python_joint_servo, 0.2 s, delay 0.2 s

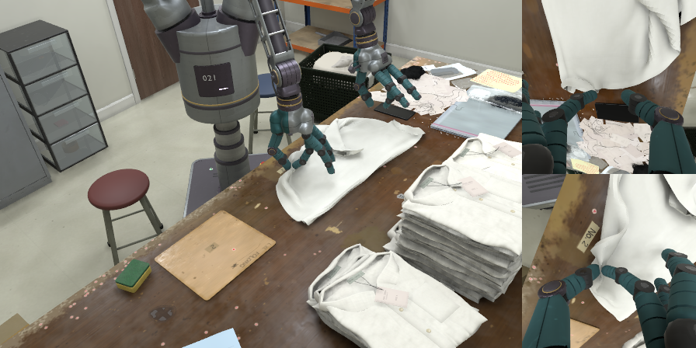R joints -55 83 -27 83 27 31 -58, 577 300 826, 3 3 -100, 16 99 4, 0, tips 0 -33 230, 37 124 232, 0 -5 229, -37 124 232. L joints 55 32 -17 131 -31 -17 3, 257 658 863, 20 17 -97, -74 -62 -26, 53, tips 0 42 232, 37 -164 207, 0 -39 235, -37 -164 207. Torso joints 228. Camera 1999 247 1851, -80 -4 -60, 2 99 -10
right.servo_j([-0.961, 1.442, -0.474, 1.453, 0.477, 0.545, -1.020])
right.gripper.move(0.000)
right.move_thumb(0.000, -0.033, 0.230)
right.move_index(0.037, 0.124, 0.232)
right.move_middle(0.000, -0.005, 0.229)
right.move_ring(-0.037, 0.124, 0.232)
left.servo_j([0.968, 0.565, -0.298, 2.291, -0.549, -0.302, 0.053])
left.gripper.move(0.053)
left.move_thumb(0.000, 0.042, 0.232)
left.move_index(0.037, -0.164, 0.207)
left.move_middle(0.000, -0.039, 0.235)
left.move_ring(-0.037, -0.164, 0.207)
torso.move(0.228)

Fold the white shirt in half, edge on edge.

right.servo_j([-0.946, 1.435, -0.470, 1.475, 0.469, 0.530, -1.036])
right.move_thumb(0.000, -0.016, 0.224)
right.move_middle(0.000, -0.025, 0.218)
left.move_thumb(0.000, 0.043, 0.232)
left.move_index(0.037, -0.163, 0.206)
left.move_ring(-0.037, -0.165, 0.206)
